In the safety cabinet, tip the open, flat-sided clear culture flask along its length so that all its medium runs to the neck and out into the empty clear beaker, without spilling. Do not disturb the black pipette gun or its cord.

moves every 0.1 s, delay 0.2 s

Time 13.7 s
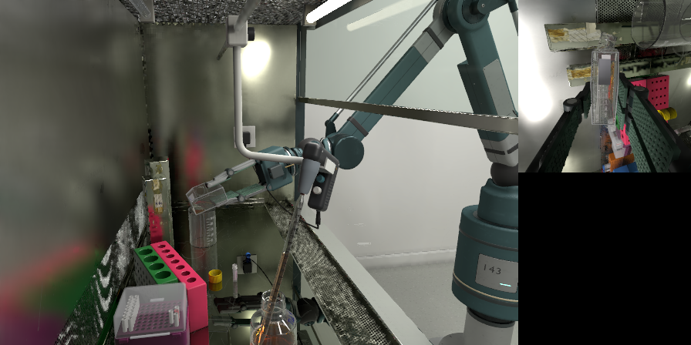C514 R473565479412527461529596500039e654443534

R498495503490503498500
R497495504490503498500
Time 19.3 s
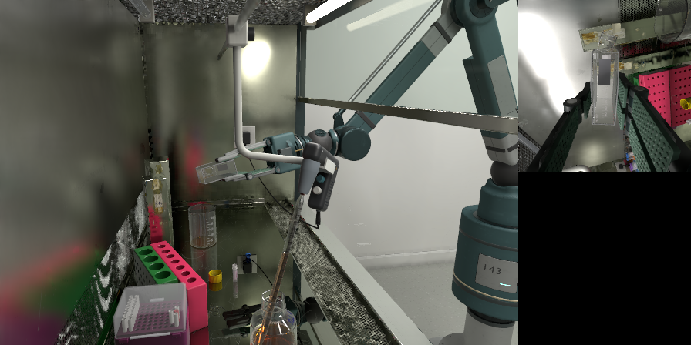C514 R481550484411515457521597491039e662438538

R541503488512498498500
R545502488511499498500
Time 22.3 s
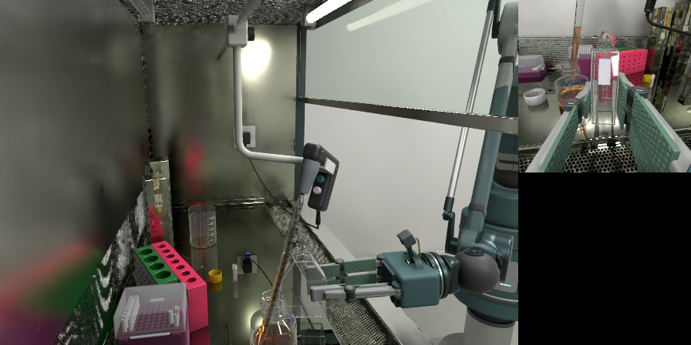C514 R527593407400509501501502600039e661464472

R465502513500504501500
R469501512500504501500
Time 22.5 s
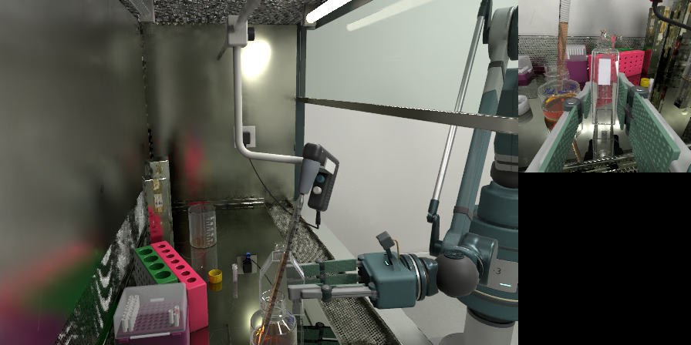C514 R517593410400508505505500600039e656467472

R476503509500503501500
R483507506
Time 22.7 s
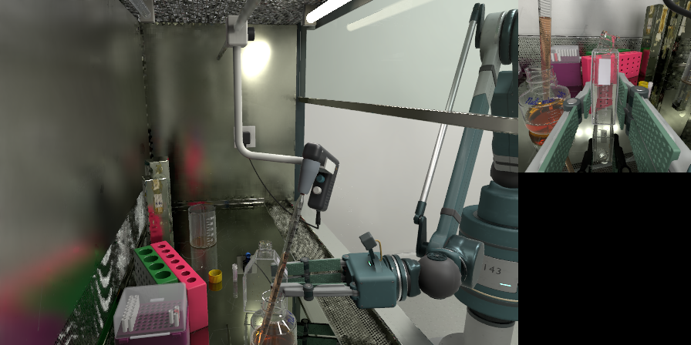C514 R510594412401507508508500600039e652469473

R489508504
R494508502
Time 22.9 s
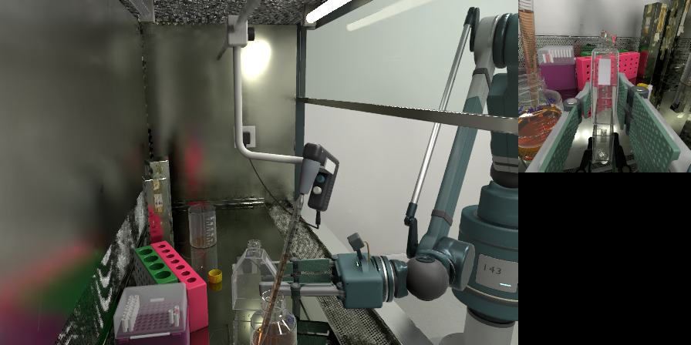C514 R505595414401507510510500600039e649471473

R498505500
hold
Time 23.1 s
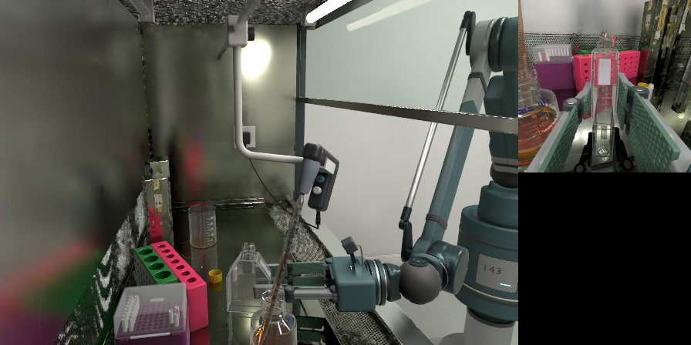C514 R503597415401506510510500600039e646473473

R500500500500501499500
hold
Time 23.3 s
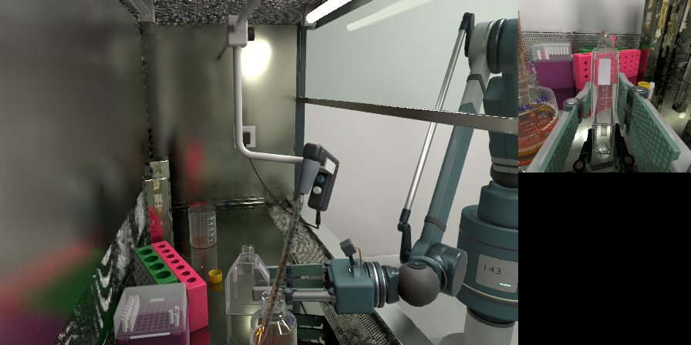C514 R502598415401507510510500600039e646474472

hold
R500500500500500501531
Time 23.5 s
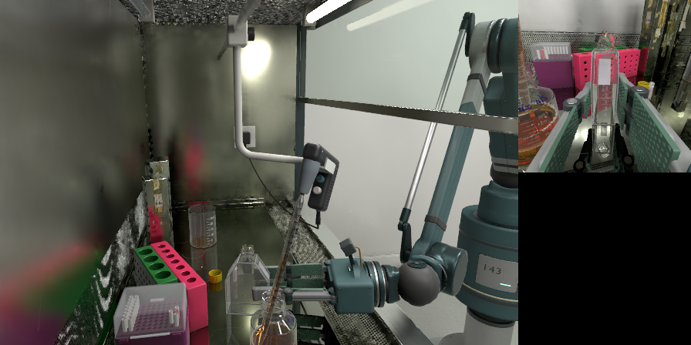C514 R502598415401507511511500599039e646474472

hold
hold
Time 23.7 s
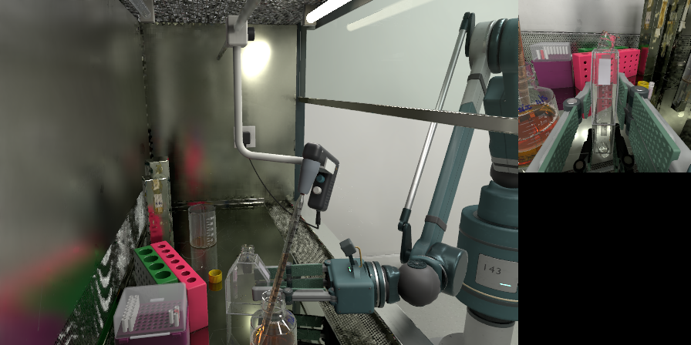C514 R502598415401507511511500599039e646474472

hold
hold
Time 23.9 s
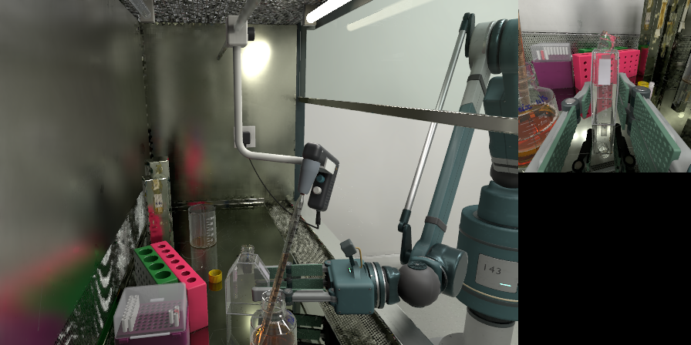C514 R502598415401506511511500599051e646475472

hold
hold
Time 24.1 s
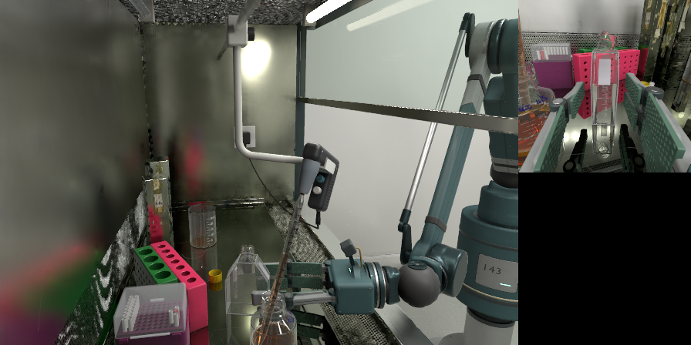C514 R502598415401506511511500599070e646475472

R503500500
R508500500
